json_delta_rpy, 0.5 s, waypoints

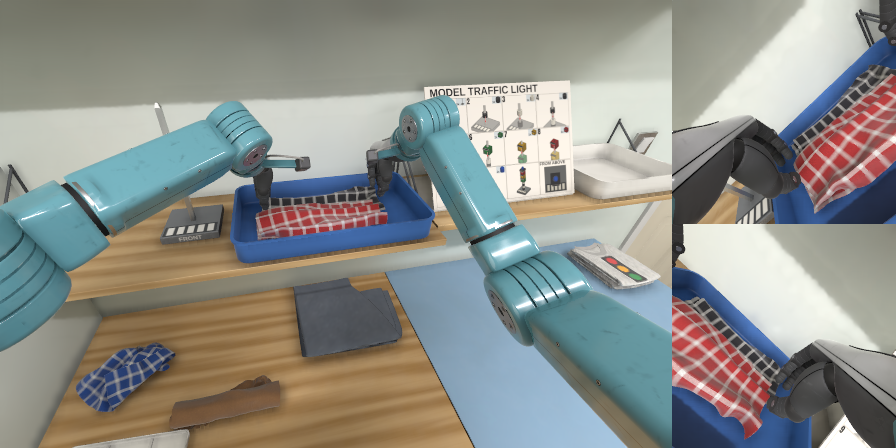R 668 -240 1259, 17 1 -98, 98 2 17, 21, tips 15 29 124, 21 66 125, 4 66 125. L 664 5 1260, 18 0 -98, -98 1 -18, 21, tips 15 -30 124, 21 -66 125, 4 -66 125. Base. Head -13 34. Camera 109 -19 1565, 80 -18 -57, -22 -98 0

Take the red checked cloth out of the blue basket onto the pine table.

{"right": {"position": {"x": -6.1, "y": -9.6, "z": -75.9}, "rotation": {"roll": -0.3, "pitch": 7.9, "yaw": 2.1}, "grip": 0.23, "thumb": {"thumb_x": -0.4, "thumb_y": -1.4, "thumb_z": 0.4}, "index": {"index_x": 0.0, "index_y": -0.3, "index_z": 0.5}, "middle": {"middle_x": 0.0, "middle_y": -0.6, "middle_z": -0.3}}, "left": {"position": {"x": -17.2, "y": 2.1, "z": -73.6}, "rotation": {"roll": -0.1, "pitch": 7.9, "yaw": 0.3}, "grip": 0.23, "thumb": {"thumb_x": -0.2, "thumb_y": 1.4, "thumb_z": 0.3}, "index": {"index_x": 0.0, "index_y": 0.3, "index_z": 1.3}, "middle": {"middle_x": 0.0, "middle_y": 0.1, "middle_z": 0.0}}, "base": {"forward": 0.0, "left": -0.1, "turn_left": 0.0}, "head": {"pan": 0.1, "tilt": 0.1}}
